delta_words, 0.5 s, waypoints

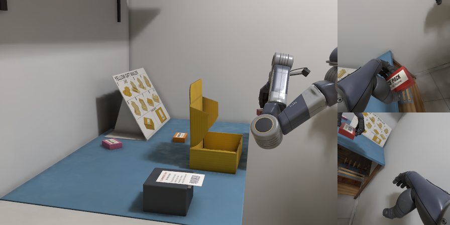R 766 299 1589, -26 95 17, -79 -31 53, 76, tips 15 1 124, 21 92 125, 4 92 125, -13 93 121, -28 94 107. L 435 299 1446, 0 100 0, 0 0 -100, 50, tips 15 -14 124, 21 -80 125, 4 -80 125, -13 -79 122, -27 -76 109. Base. Camera 1253, 0 21 98, 100 -1 0

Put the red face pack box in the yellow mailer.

R left 1 up 1 near 1 tipaway 0t500500500i500500500m500501500r500500500l500500500 L left 1 near 1 tipaway 0 close 15t500487498i500507499m500504499r500503499l500500500 B491532607
